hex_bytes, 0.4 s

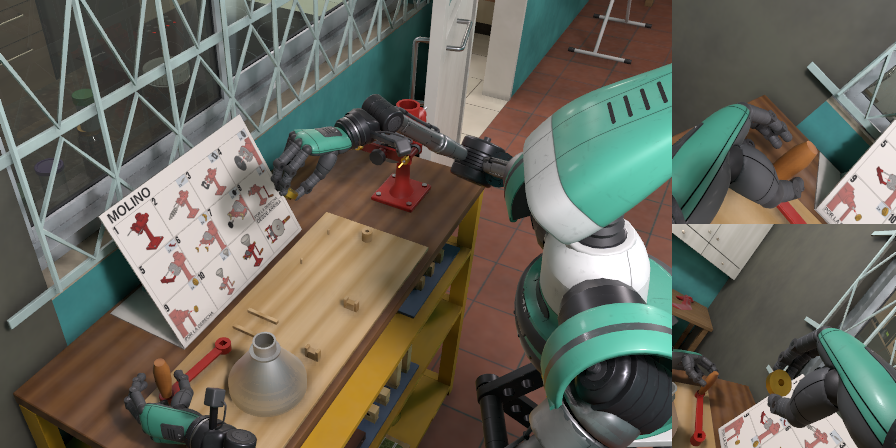R -79 710 1002, -55 74 -37, -61 -67 -42, 24, tips 15 26 124, 23 66 125, 6 64 125, -10 43 56, -22 42 51. L -298 952 783, -25 17 95, 97 0 25, 45, tips 15 -17 124, 24 -76 125, 6 -76 125, -10 -40 66, -21 -40 59. Base. Camera 1024, 0 62 79, 100 0 0

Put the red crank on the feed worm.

800800800800800800E7F8008008008008008008008008008008008008008008007F08087F88678DC7D688D800800800800800800800800800800800800800800800800800800
